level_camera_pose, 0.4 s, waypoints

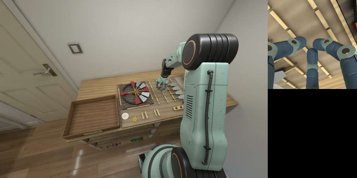R 236 610 522, 0 100 1, -62 0 79, 10, tips 0 -19 146, 9 5 147, -9 5 146. Base. Head -12 50. Camera 1561, 0 77 64, 100 0 0
R559652380500600501438500579010t500500500i500500500m500500500 B500500500 E500500

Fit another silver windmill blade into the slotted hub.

R595656371501600500474500597010
